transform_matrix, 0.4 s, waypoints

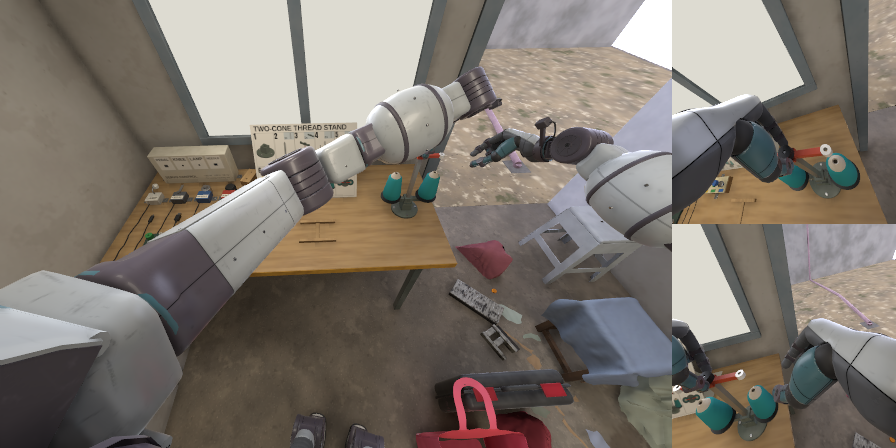R 851 -299 280, 12 66 -74, 98 -17 0, 20, tips 21 30 153, 23 86 154, 8 54 93. L 850 -126 288, 0 0 -100, -84 -54 0, 11, tips 20 -35 153, 24 -78 155, 9 -55 79. Base. Camera 116 15 753, 61 13 -78, 20 -98 0
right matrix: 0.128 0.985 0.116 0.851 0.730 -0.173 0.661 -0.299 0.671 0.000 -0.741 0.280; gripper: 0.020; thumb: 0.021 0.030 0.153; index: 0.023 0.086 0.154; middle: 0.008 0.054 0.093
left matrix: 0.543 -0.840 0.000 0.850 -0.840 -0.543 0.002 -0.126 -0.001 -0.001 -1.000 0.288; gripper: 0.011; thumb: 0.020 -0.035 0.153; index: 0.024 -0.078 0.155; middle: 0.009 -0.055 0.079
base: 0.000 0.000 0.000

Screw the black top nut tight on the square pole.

right matrix: 0.128 0.985 0.116 0.851 0.730 -0.173 0.661 -0.300 0.671 0.001 -0.741 0.281; gripper: 0.021; thumb: 0.022 0.030 0.153; middle: 0.008 0.055 0.092
left matrix: 0.566 -0.824 0.000 0.849 -0.824 -0.566 0.002 -0.127 -0.002 -0.001 -1.000 0.288; gripper: 0.000; thumb: 0.024 -0.047 0.150; index: 0.025 -0.066 0.152; middle: 0.009 -0.056 0.078
